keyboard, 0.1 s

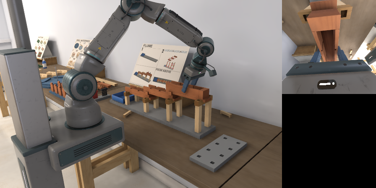R 210 342 1073, -27 91 31, -76 0 -66, 50. Base. Camera 548, -2 32 95, 100 5 0

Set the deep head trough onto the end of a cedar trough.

> z10
